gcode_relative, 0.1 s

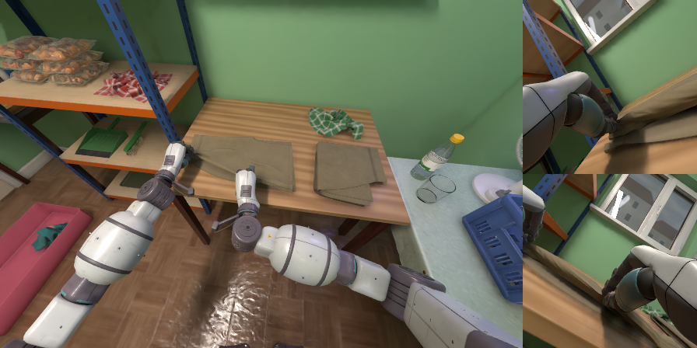R 650 55 813, 77 -3 -64, 64 -3 77, 0, tips 20 50 154, 31 66 156, 5 60 152. L 776 311 817, 77 -2 -64, -64 2 -77, 0, tips 23 -50 154, 31 -69 156, 6 -62 154. Base. Head 0 52. Camera 211 0 1386, 62 0 -78, 0 -100 0

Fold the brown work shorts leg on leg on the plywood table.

T1 G91 G1 X0.0 Y0.0 Z0.0 A0.0 B0.0 C0.0 S14.4
T1 M100 (thumb) -1.1 -13.6 2.7
T1 M100 (index) -0.1 4.7 -0.9
T1 M100 (middle) -1.1 5.7 0.6
T2 G91 G1 X0.0 Y0.0 Z0.0 A0.0 B0.0 C0.0 S15.9
T2 M100 (thumb) -0.7 13.5 1.8
T2 M100 (index) 0.4 -13.8 3.0
T2 M100 (middle) 0.5 -2.3 0.1
